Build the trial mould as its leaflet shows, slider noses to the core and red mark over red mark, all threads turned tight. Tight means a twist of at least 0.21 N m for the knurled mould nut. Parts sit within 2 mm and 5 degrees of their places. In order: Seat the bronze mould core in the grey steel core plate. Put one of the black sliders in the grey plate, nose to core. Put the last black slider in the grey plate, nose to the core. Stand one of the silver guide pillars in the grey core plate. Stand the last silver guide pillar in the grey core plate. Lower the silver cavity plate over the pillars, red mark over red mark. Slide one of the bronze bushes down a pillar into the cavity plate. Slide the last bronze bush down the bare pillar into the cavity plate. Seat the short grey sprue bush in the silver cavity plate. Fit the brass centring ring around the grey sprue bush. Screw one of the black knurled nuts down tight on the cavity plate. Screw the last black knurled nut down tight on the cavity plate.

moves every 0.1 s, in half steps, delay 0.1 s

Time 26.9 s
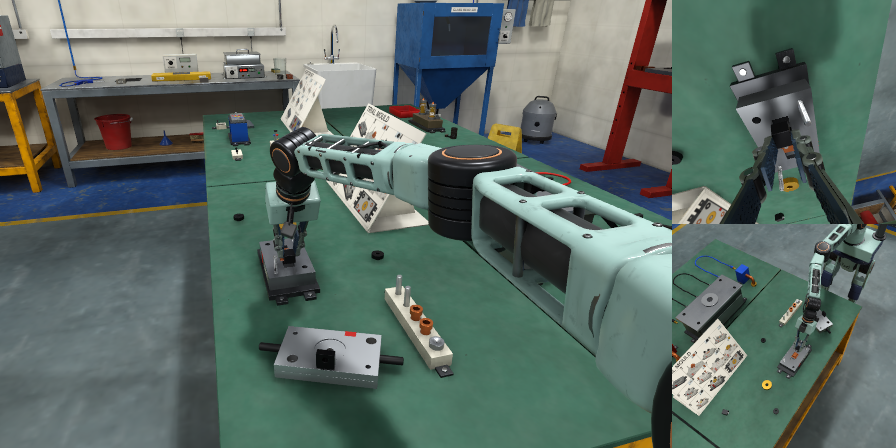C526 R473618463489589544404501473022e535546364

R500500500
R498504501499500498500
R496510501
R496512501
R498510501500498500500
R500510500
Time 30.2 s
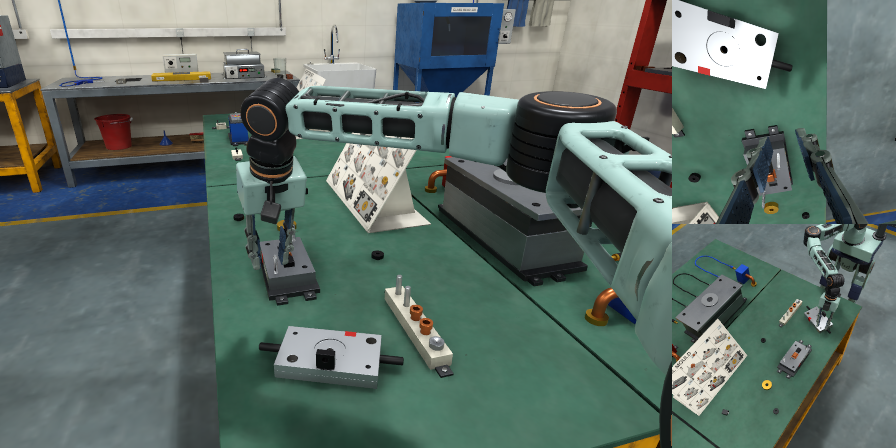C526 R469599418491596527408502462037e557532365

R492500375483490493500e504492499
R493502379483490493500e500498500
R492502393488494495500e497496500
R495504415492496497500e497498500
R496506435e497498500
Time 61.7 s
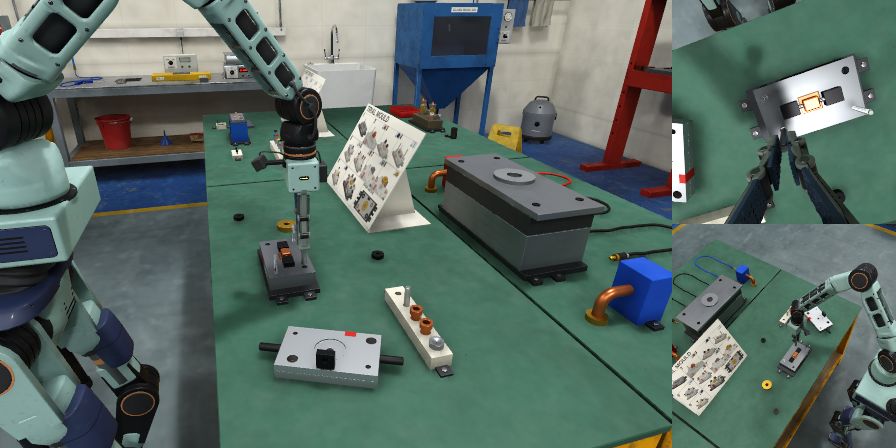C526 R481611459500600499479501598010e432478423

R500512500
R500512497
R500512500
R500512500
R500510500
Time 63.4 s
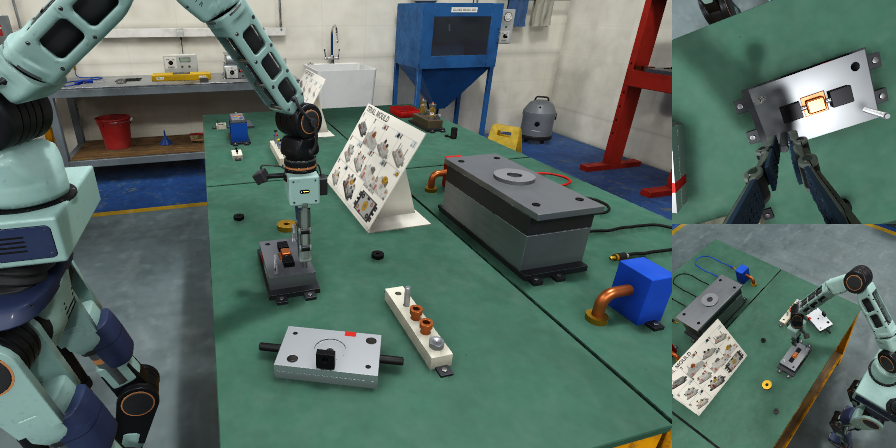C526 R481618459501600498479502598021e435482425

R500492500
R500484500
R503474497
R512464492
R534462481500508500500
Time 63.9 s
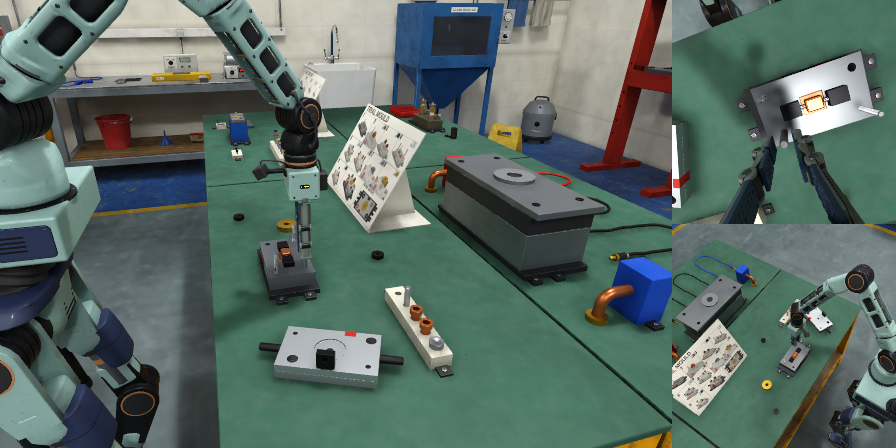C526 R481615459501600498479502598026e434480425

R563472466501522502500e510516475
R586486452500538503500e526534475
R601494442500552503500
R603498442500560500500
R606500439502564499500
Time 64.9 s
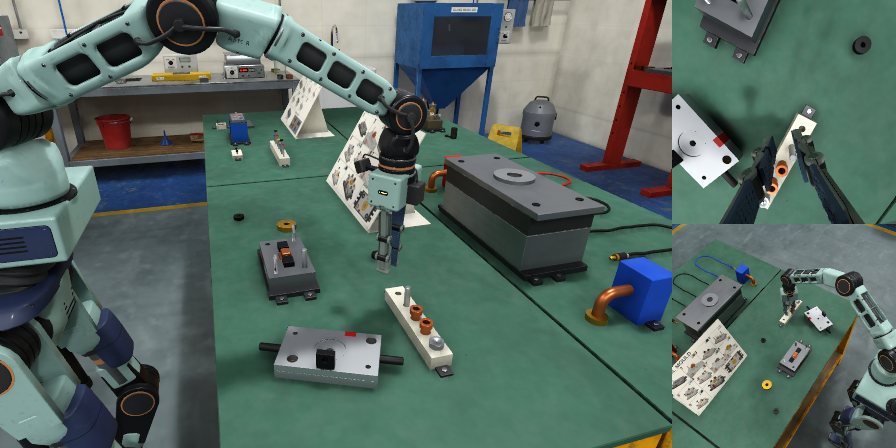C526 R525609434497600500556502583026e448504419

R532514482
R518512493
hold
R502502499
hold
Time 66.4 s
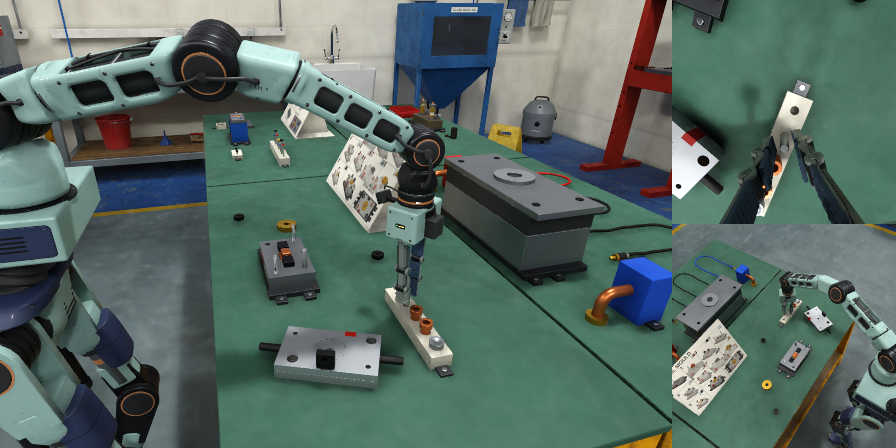C526 R533623430500600499562501579026e453518421

R500500500500500500474
hold
hold
hold
hold
hold
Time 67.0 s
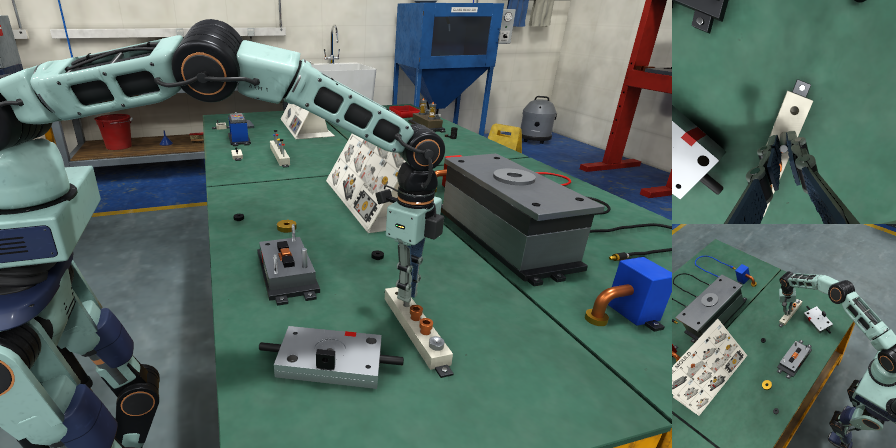C526 R533623430500600499562501579011e453518421

R500498500
R500490500
R500480500
R500472500
R500470500
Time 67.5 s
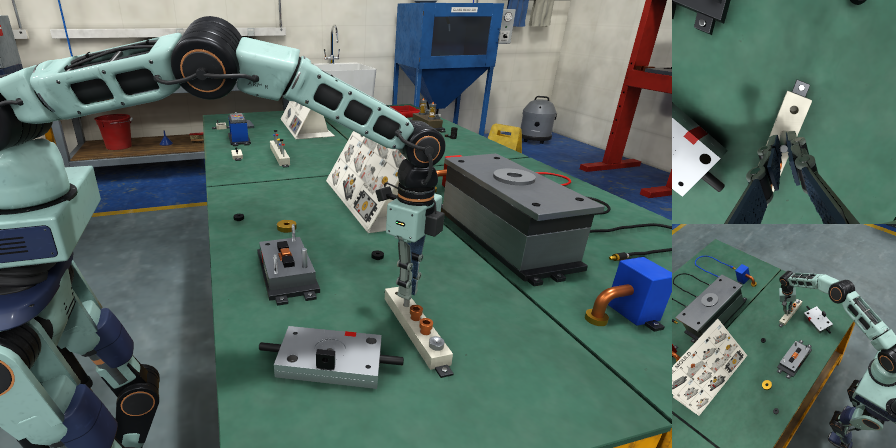C526 R533620430500600499562501579010e452516421

R497466503e492478494
R491464508e491472492
R473460521500496500500
R452458533500488500500
R430462550500474500500
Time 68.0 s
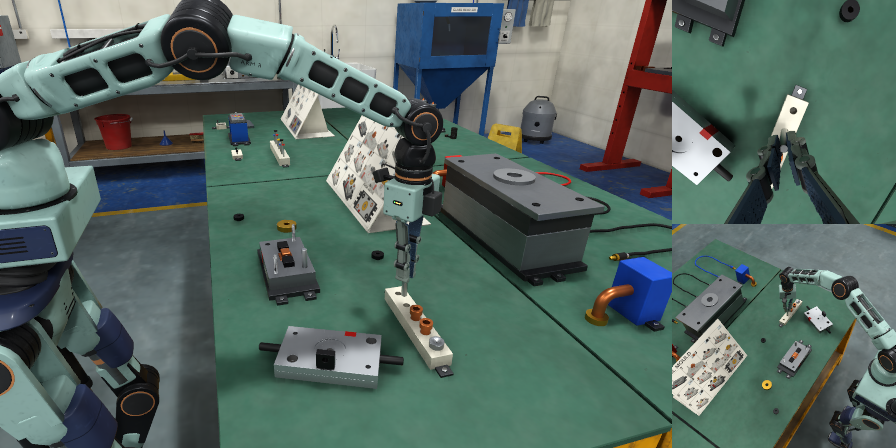C526 R530611432500600499561501579010e450508420

R416470562500460500500
R406478568498450501500
R400484571500446503500
R397488574500446503500
R398492572500446503500e465454509
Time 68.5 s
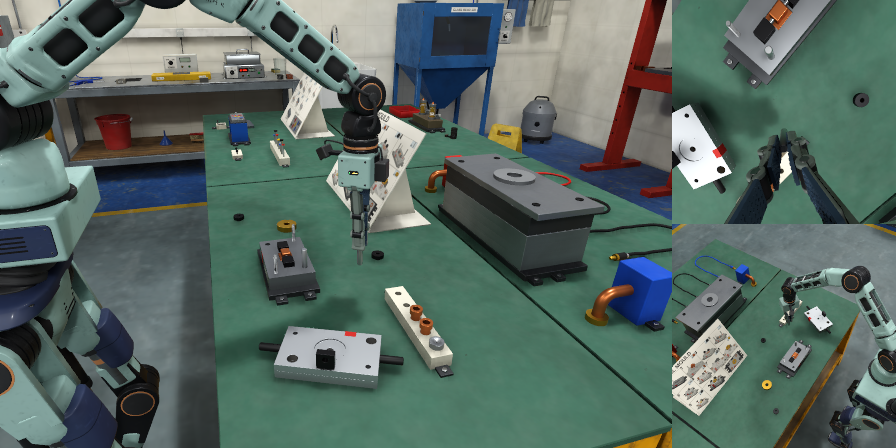C526 R507604449501600498527501596010e438486422

R398498575501444502500e468462509
R398500572501446502500e471466515
R400504571500448503500e476472521
R398508572500446503500e480478526
R407512567501454502500e484486527
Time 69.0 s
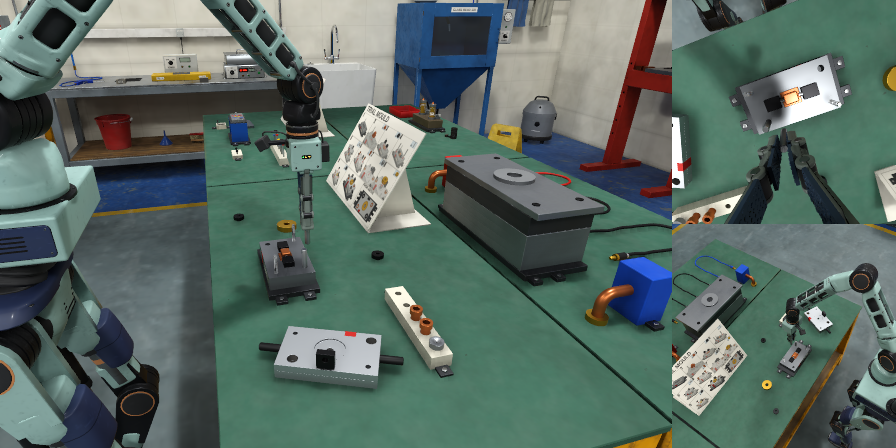C526 R480603469502600499475501597010e429474427

R412516563501462502500e487490530
R427520553500474500500e493496532
R446524539500488500500
R469524522
R487522509
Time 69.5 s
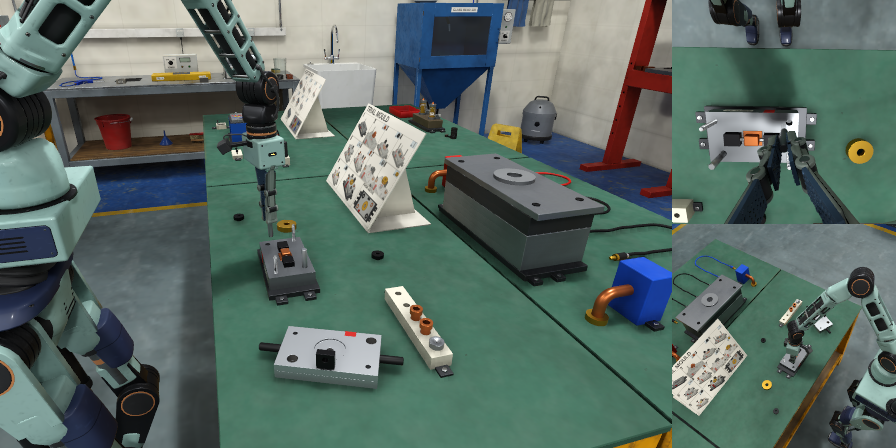C526 R459608484502600499447502585010e426472436

R496514501
hold
hold
hold
R503504500
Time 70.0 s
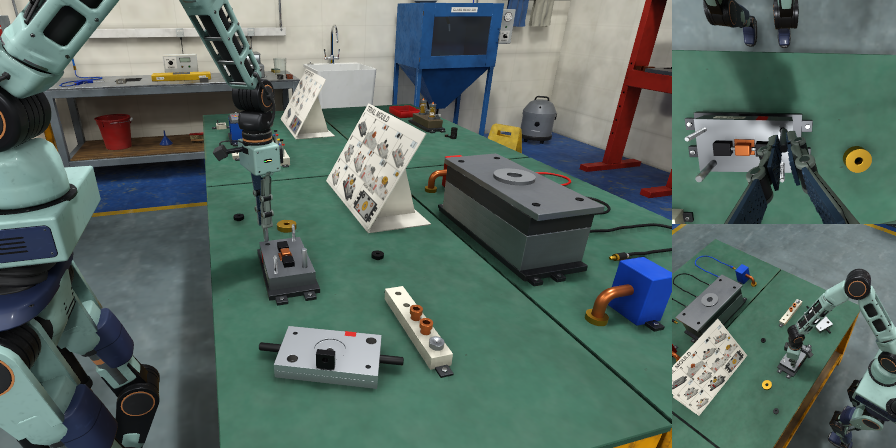C526 R457611486501600500447501585010e427473438

R506508500498500501500
R506510500500500503500
R503510500
R502510499
R500510500
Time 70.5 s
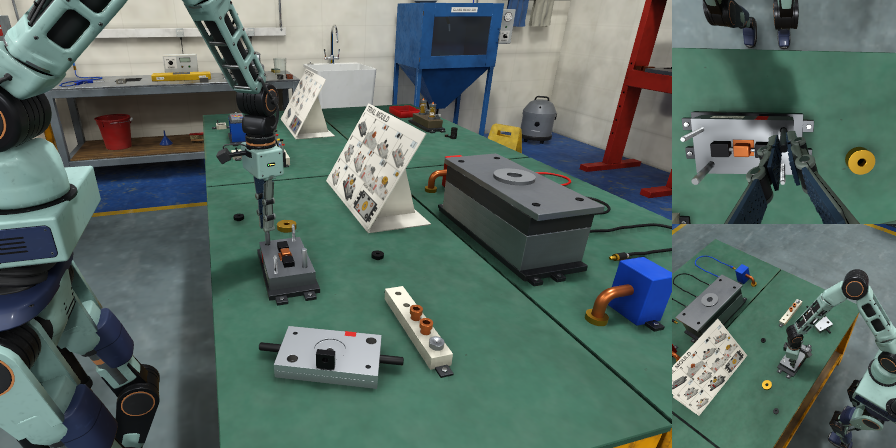C526 R458614485500600500447500585010e429475438

R500512500
R500512500
R500512500
R500512500
R500510500
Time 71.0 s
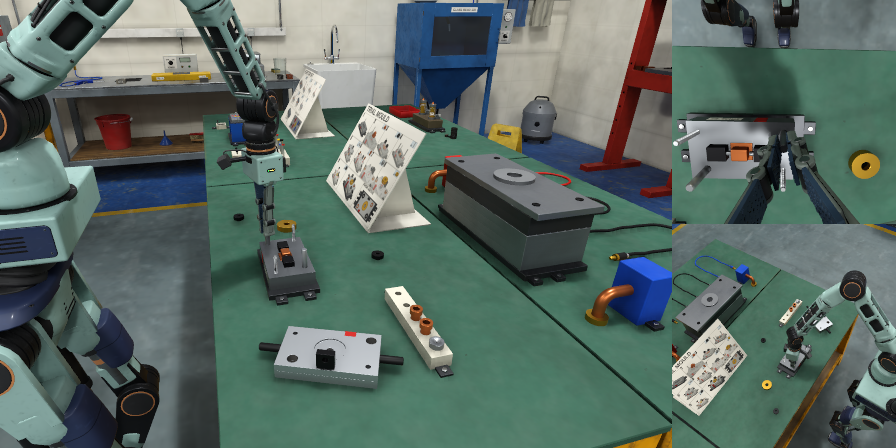C526 R458617485500600499447501585010e431477439

R500510500
R500508500
R500504500
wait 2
R500502500500500500540
R500500500500500500540
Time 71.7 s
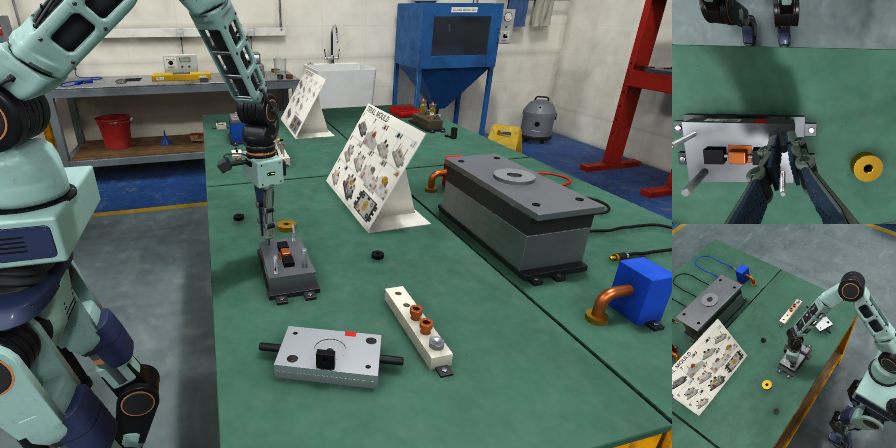C526 R458618485500600499447501585010e432478440

R500498500500500500540
R500496500500500500540
R499486498500500500540
R502478496500500500540
R512474477500500500540
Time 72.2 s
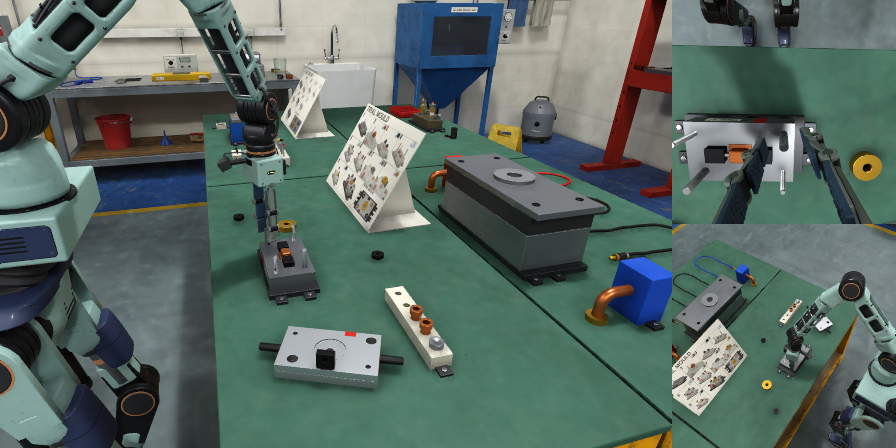C526 R458617485500600499447501585056e431477440

R522476452500502500540
R534482423500510500534
R544488404500520500500e495494436
R550494393498526501500
R552496386498530501500
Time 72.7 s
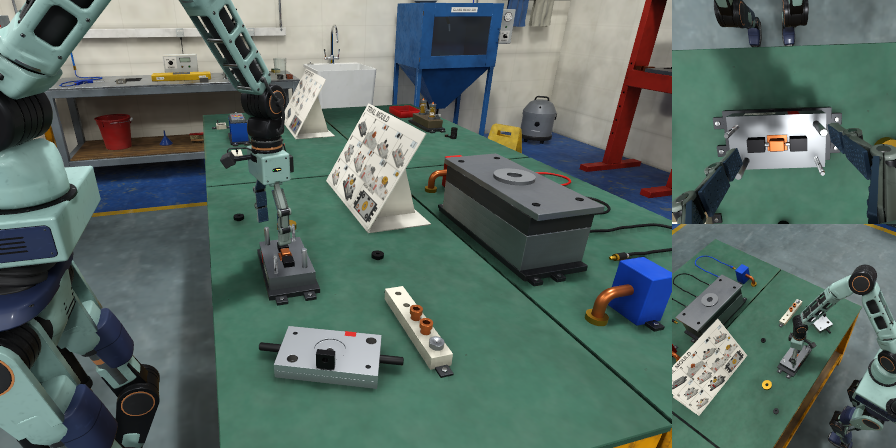C526 R463612472501600499452501588118e428473428

R554498385500532500500
R554500382499532498500
R554504382499532498500e503514442
R554506382498534501500
R552510383498534501500
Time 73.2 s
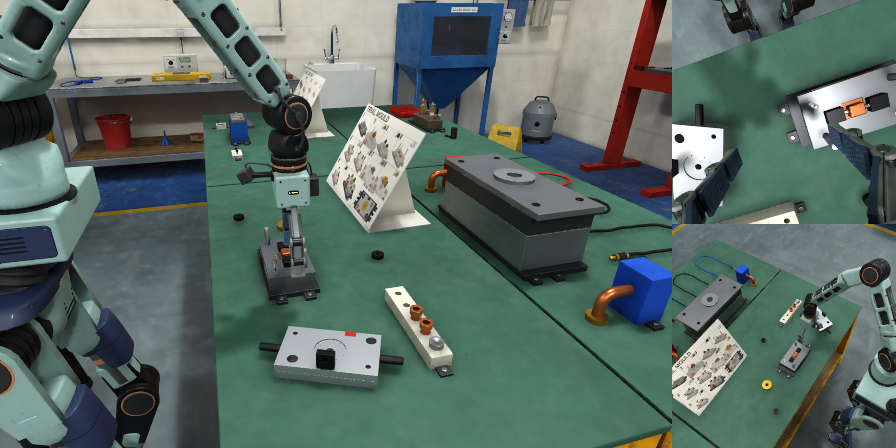C526 R478611438500600499482501598118e427475411

R552512383499532498500
R550516390499530498500
R546520397499526498500
R539526416499516498500e514542458
R529528435499508498500e512540465
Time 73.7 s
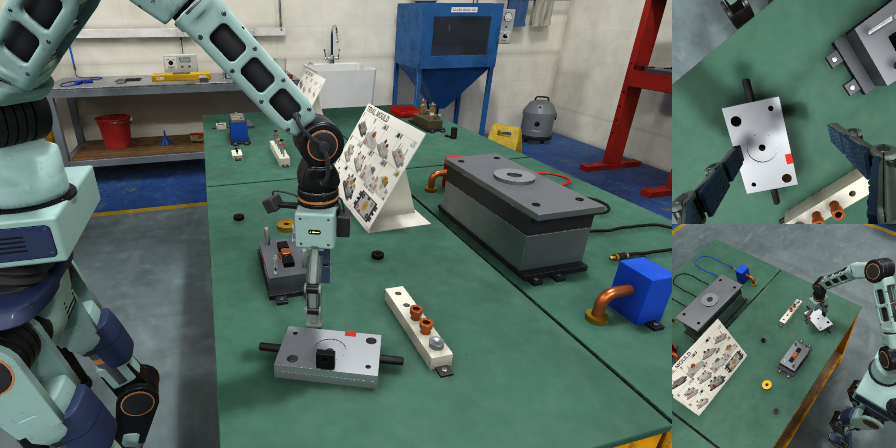C526 R490614410499600499509501600118e430484398

R518526463e512528484
R508522482
R503514495
R500504500500500500500
hold
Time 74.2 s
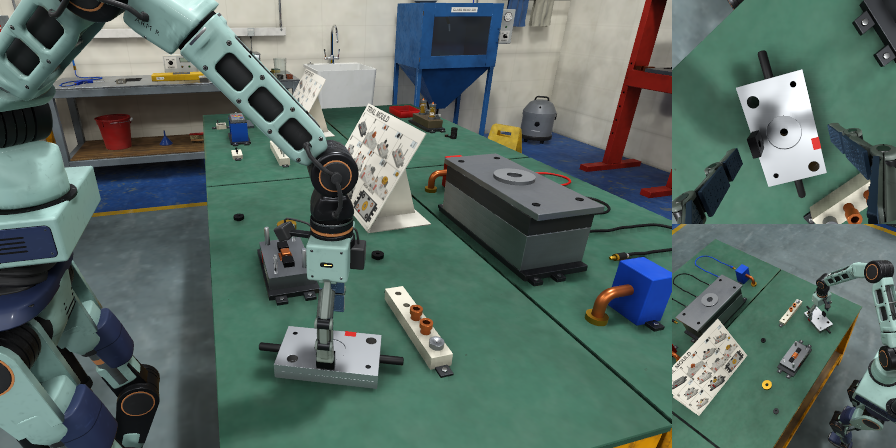C526 R496621397499600499515501599118e433491393

hold
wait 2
R498506501
R497516503
R495528504
R496538501499500498500
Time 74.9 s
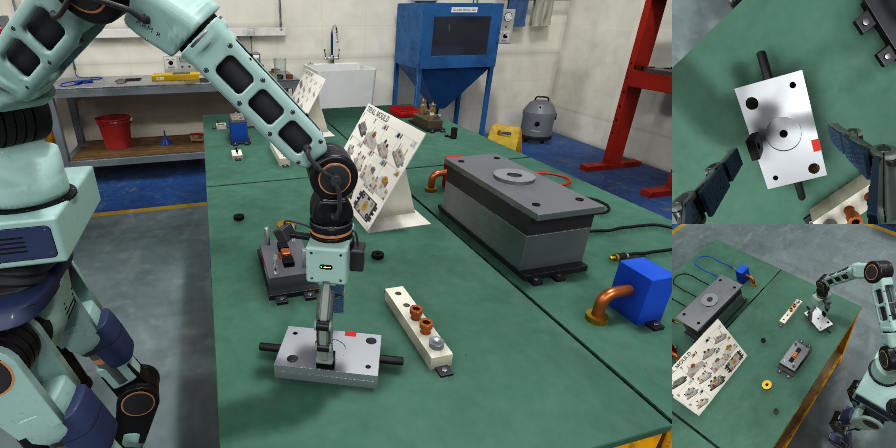C526 R495623397499600499515501599118e433492393

R497544500
R500544500
R502532499
R500520500
hold
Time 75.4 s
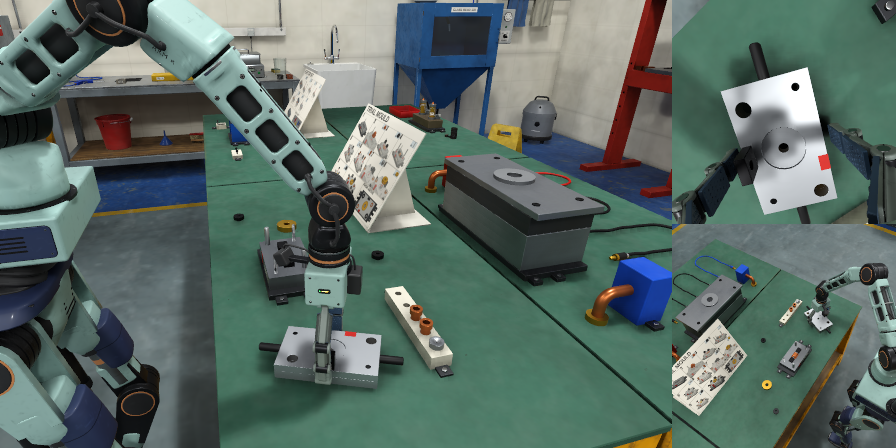C526 R495633397499600499515501599118e437497393

hold
R500500500
hold
R500500500500500500460
R500500500500500500460
R500500500500500500460
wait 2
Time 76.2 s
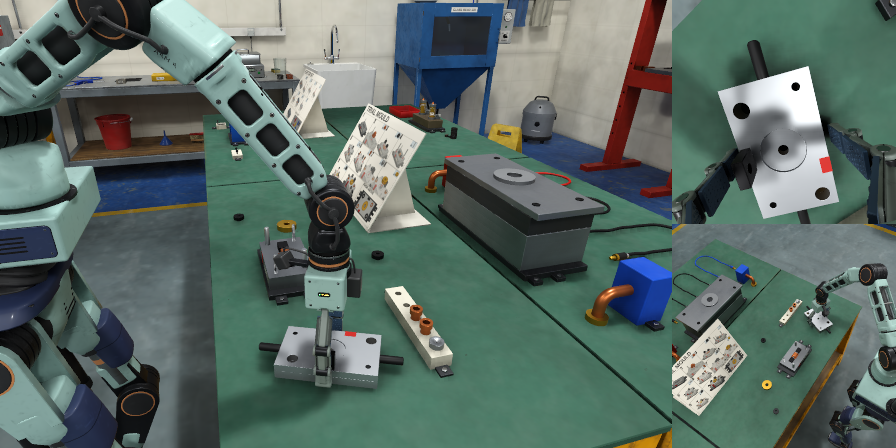C526 R495634398500600499515501599118e438498393

R500500500500500500460
R500500500500500500460
R500500500500500500490
R500498500500500500490
R500490500500500500490
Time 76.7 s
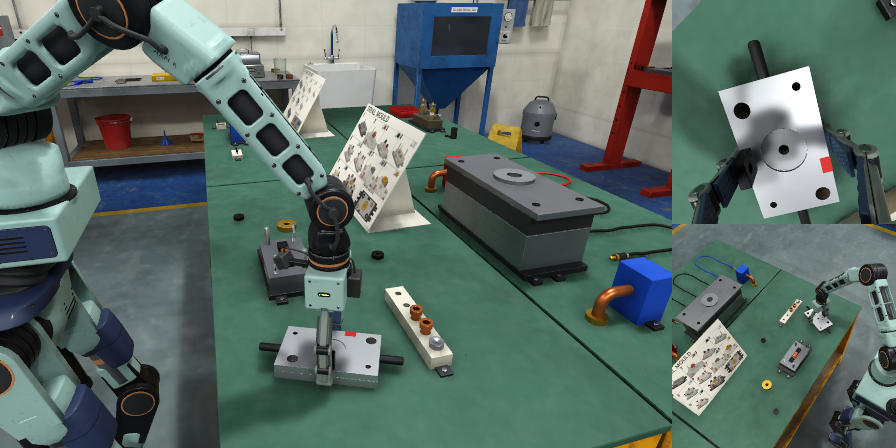C526 R495634397500600499515501599099e438498393

R500478503
R498454507500496500500
R496434517500490500500
R489418533499472498500
R481424548499454498500e468450506
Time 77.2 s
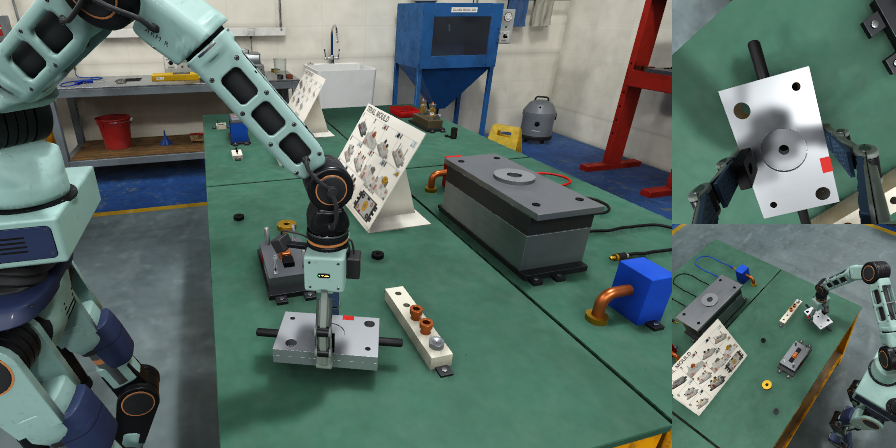C526 R494625400500600499508501600099e435493394

R476438561500442500500
R474452565500436500500
R475460569500436500500
R474466573500436500500
R472474572500438500500
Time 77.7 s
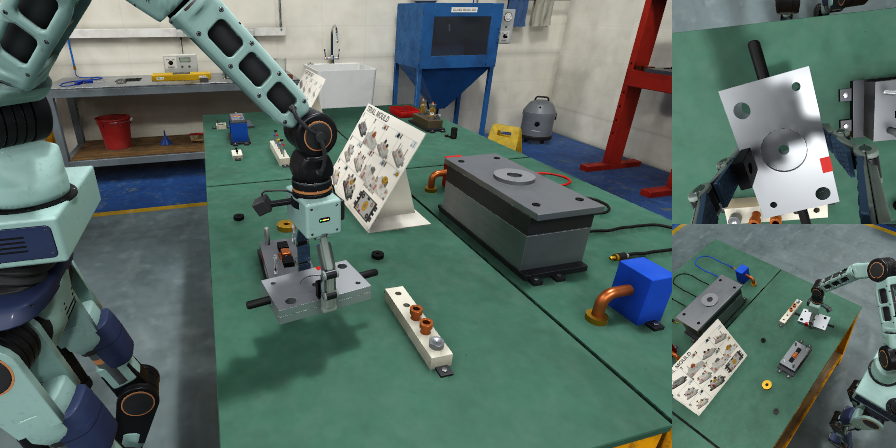C526 R488612418501600498453502588099e428482397

R472476575500436500500
R471478576500436500500
R472482575500438500500e501498507
R471486576501438502500e505504506
R471488576503438500500
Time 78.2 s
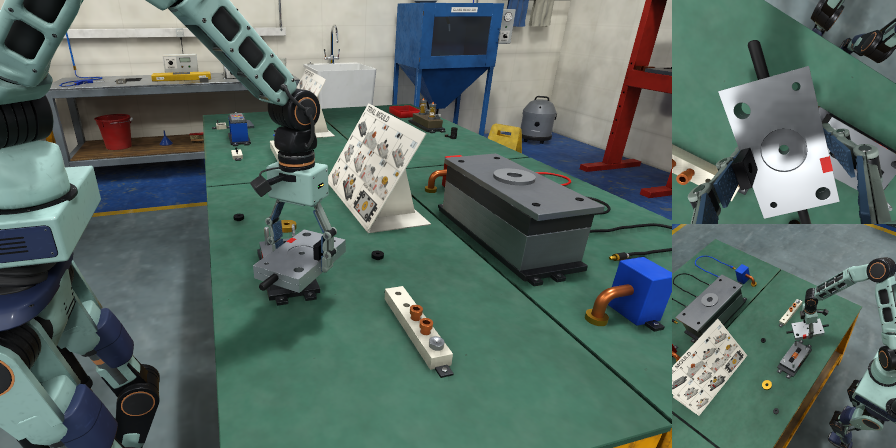C526 R481608436501600498413502549099e427479401

R471488576502436499500
R471490573502438499500
R470492579500440500500
R470494579500448500500
R471496576502464499500
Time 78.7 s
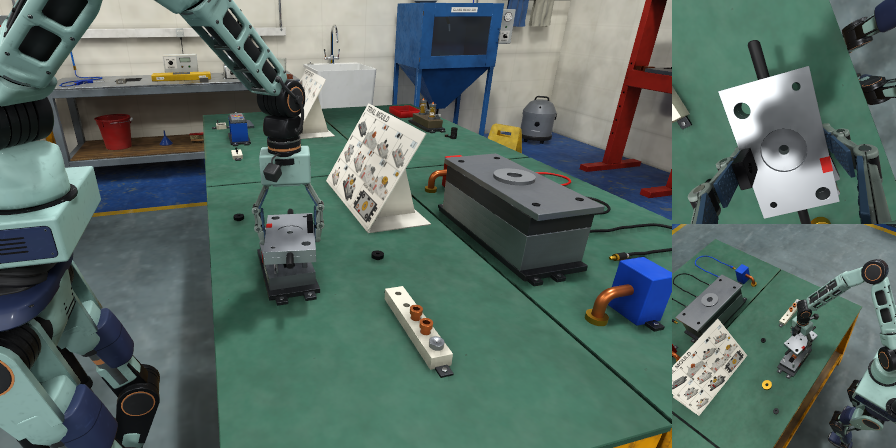C526 R473608459501600500401501486099e430480406

R473498560503482500500e515510527
R483500539
R491502521
R497500508500500500500
hold
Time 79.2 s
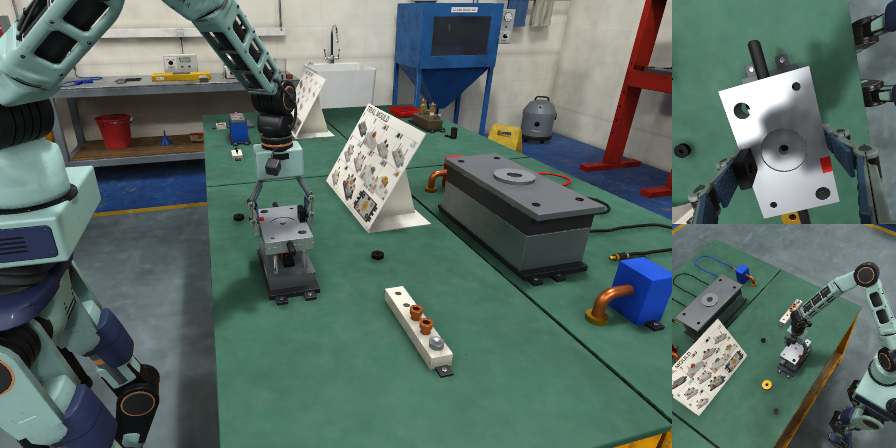C526 R469610471501600501404501474099e434482413

hold
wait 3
R497490500
hold
hold
hold
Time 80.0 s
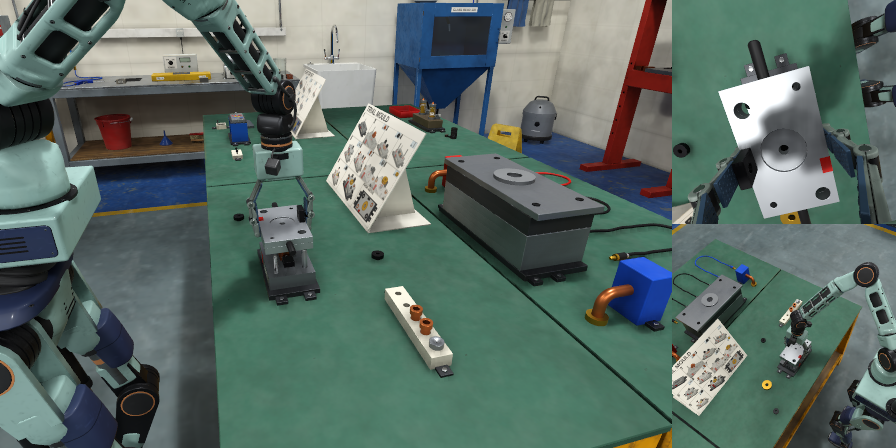C526 R468610471501600500404501473099e434482414

R500494500
R502498499
R502502499
R503502500498500501500
R503502500
R502502499
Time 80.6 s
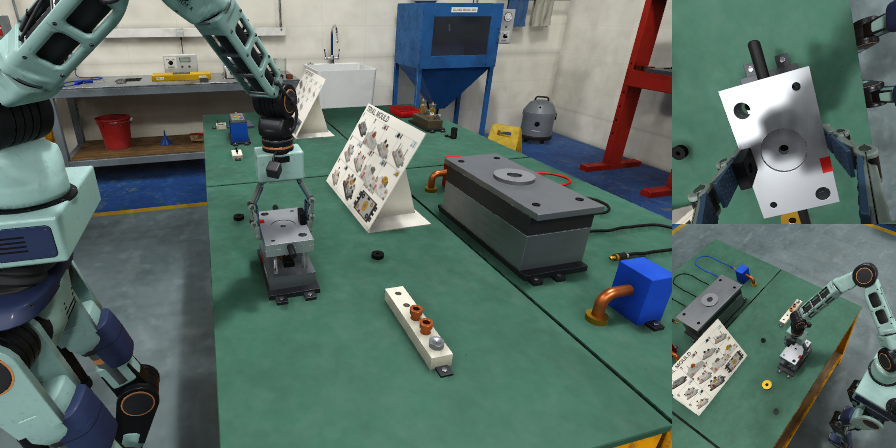C526 R469611471500600500404500473099e435483414

R502504499
R500504500
R498504501
R497502500
R499502498
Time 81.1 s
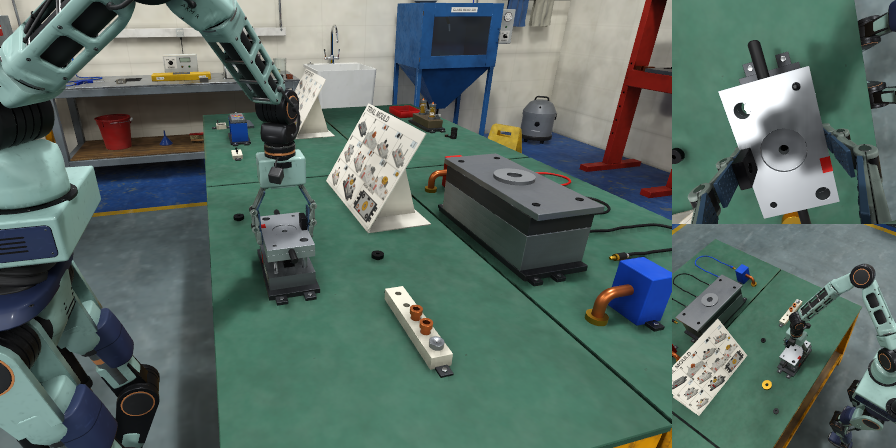C526 R469614471500600500404500473099e437485415

R500502500
R500504500
R500504500
R499504498
R497502500
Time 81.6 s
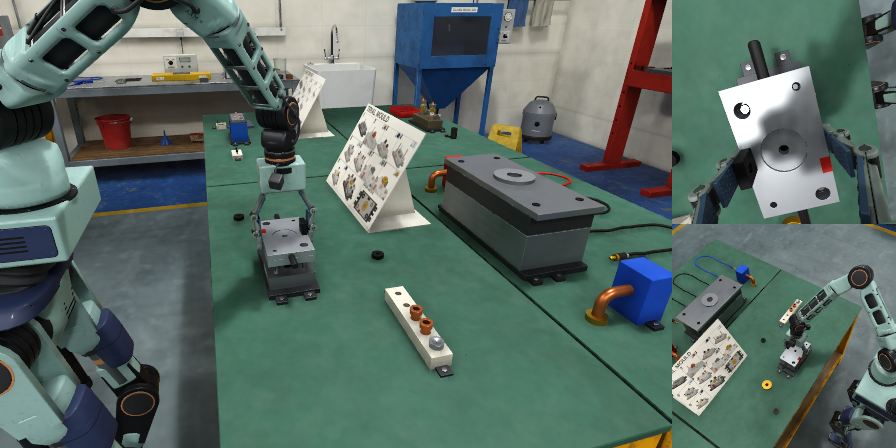C526 R469618471500600500404500473099e438487416

R497504500
R500504500
R500504500
R500502500
R498502501
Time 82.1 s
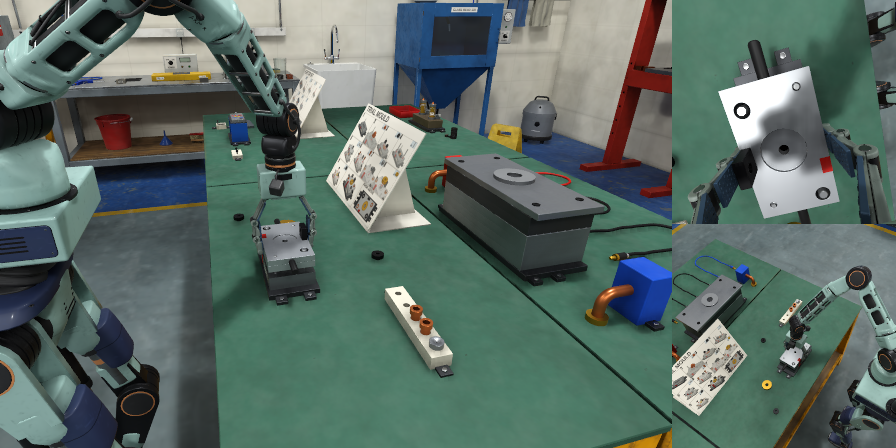C526 R469621471500600500404500473099e439488417

R498504501
R499504498
R499502498
R499502498
hold
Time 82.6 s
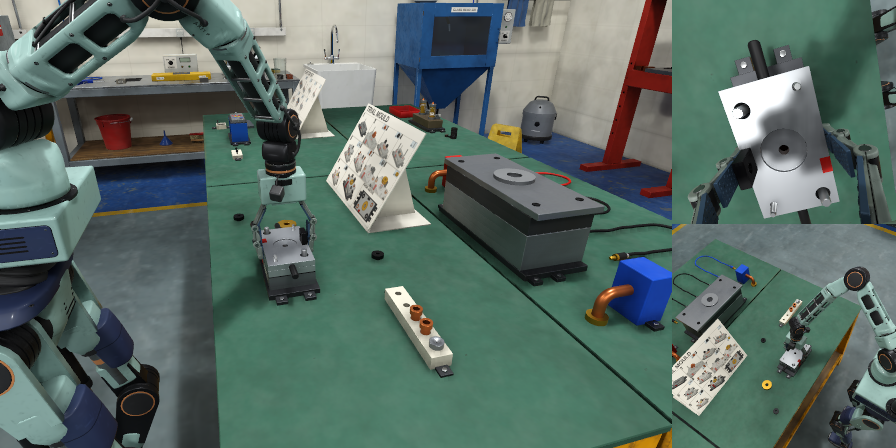C526 R469624471500600500404500473099e441490418

hold
R500506500500500500512e505508496
R500508500
hold
R500500500
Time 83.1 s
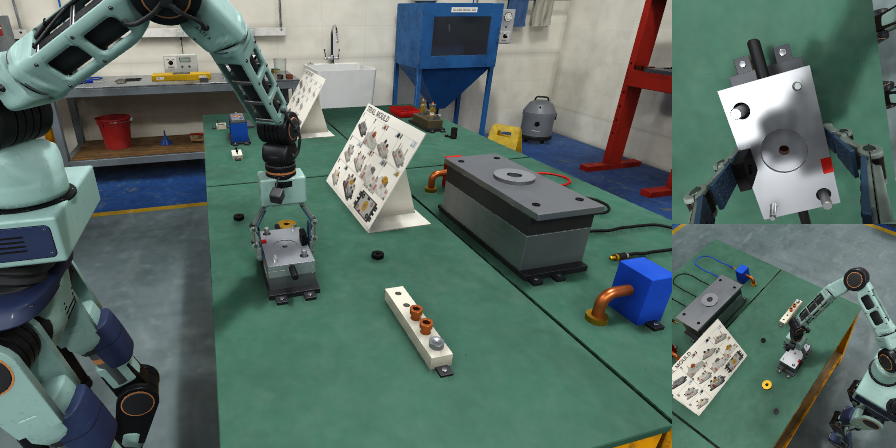C526 R469625471500600500404500473109e442492417

R499490498
R500478497
R506462495
R516452488
R542454469500506500500
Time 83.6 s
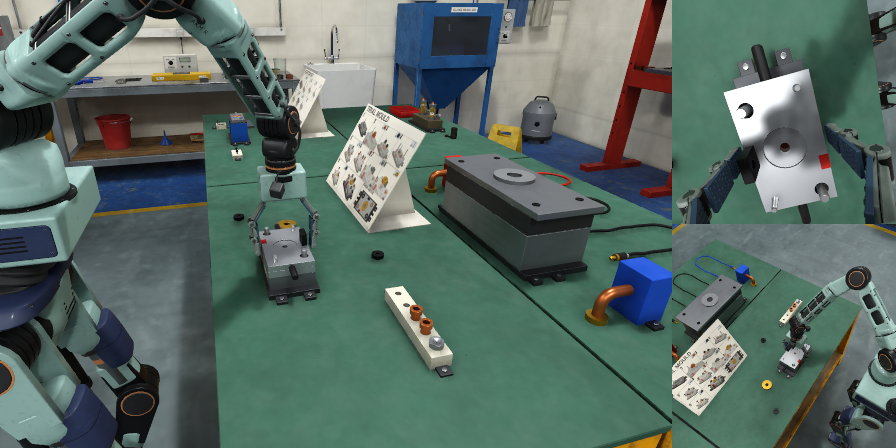C526 R470622471500600500404500473112e439489416

R567460449500512500500
R584470435500520500500
R590480430500526500500e505524464
R596488427498528501500e512532468
R597492426498528501500e517538477
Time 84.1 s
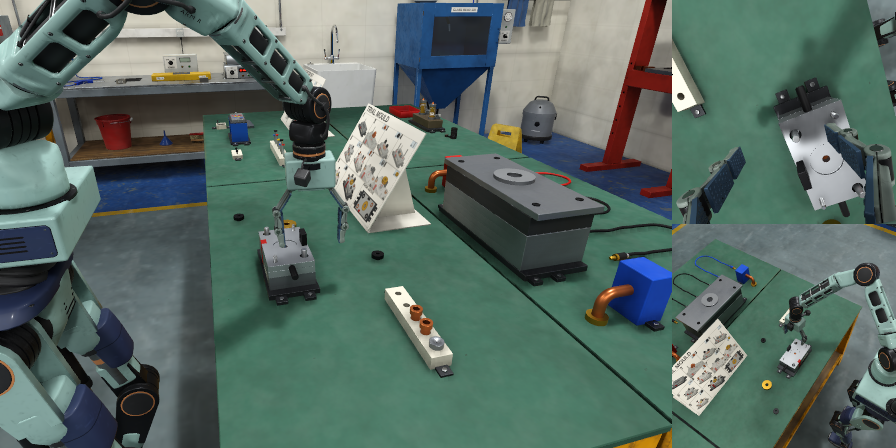C526 R488610457500600500401500487112e437489407

R597496426499528498500
R597500426499530498500
R596506427499530498500
R594510429499528498500
R590512430499526498500
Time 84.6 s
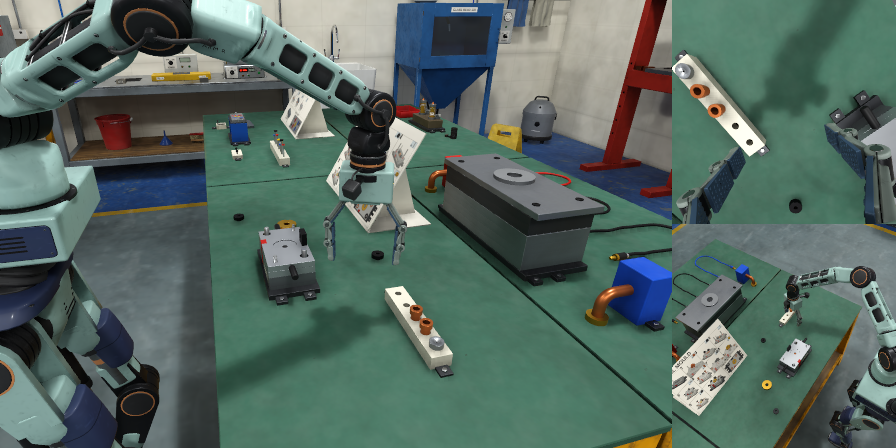C526 R514610436499600499401499514111e443502403

R581516438499522498500
R567522449497514497500
R552524463499506496500
R534522475
R518518487499500498500
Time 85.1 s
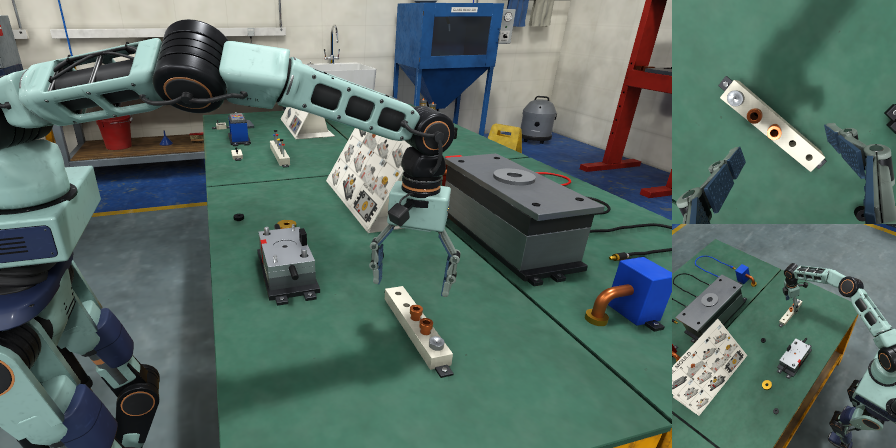C526 R533614421498600499405499531112e451520407

R506510498
hold
hold
hold
hold
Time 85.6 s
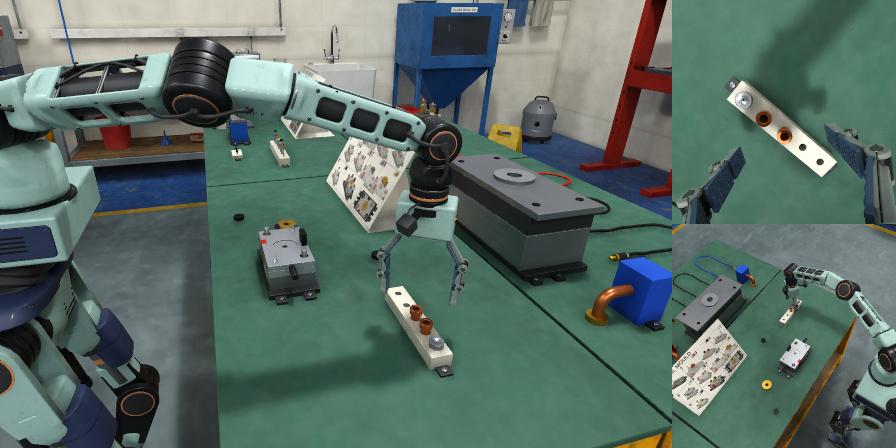C526 R535617419499600499405499531112e452524409

hold
R503500500
hold
hold
hold
R498506501500500500460
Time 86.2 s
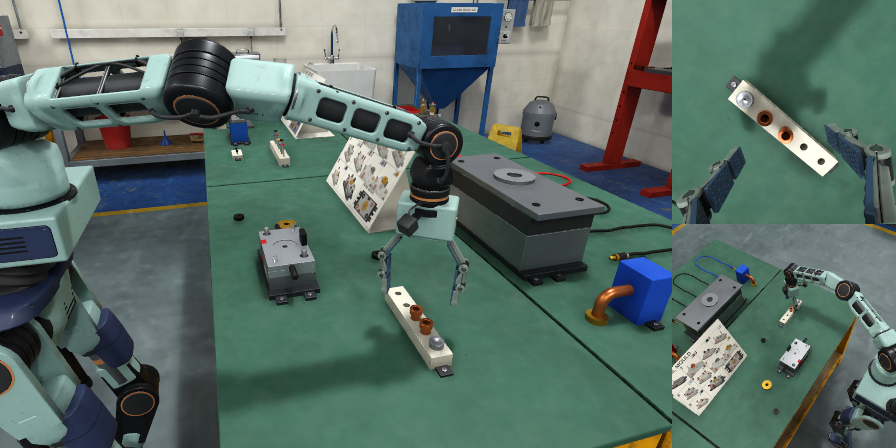C526 R536617419499600499405500531112e452525409

R498514504500500497460
R497528503500502497460
R498534501500502500460
R500532500500500500460
R500522500500500500460
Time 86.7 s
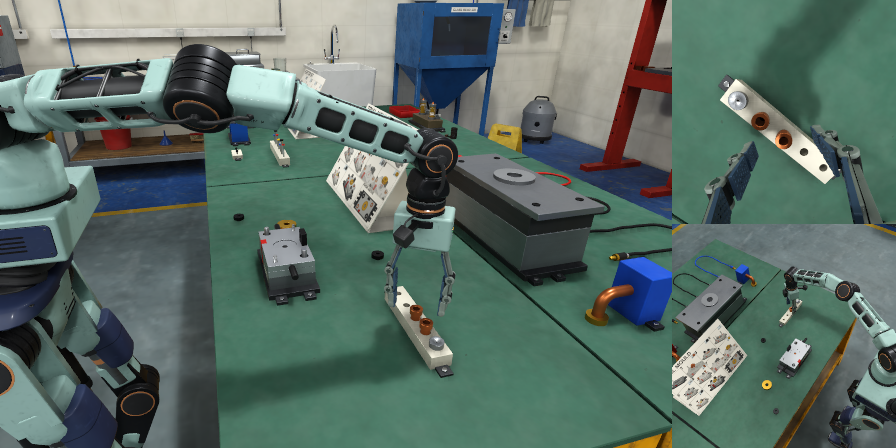C526 R535623420500600499405500531071e452526409

hold
R500502500
hold
hold
R500500500500500500462
hold
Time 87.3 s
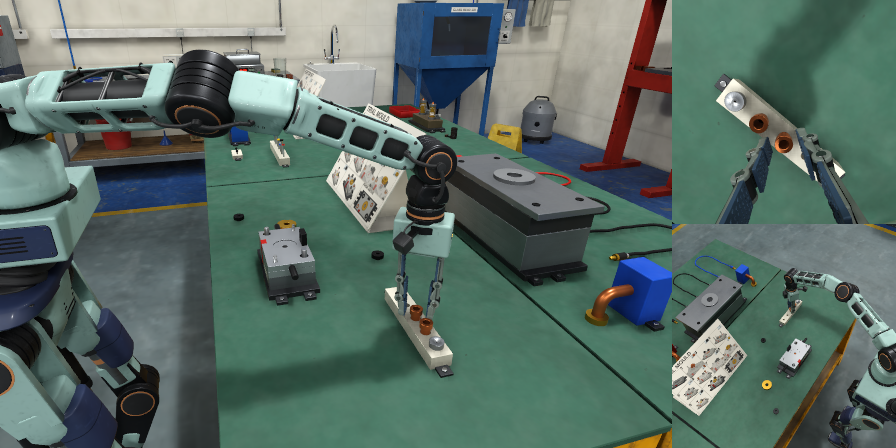C526 R535625420500600499405500531038e453528409

hold
hold
hold
hold
R500494500
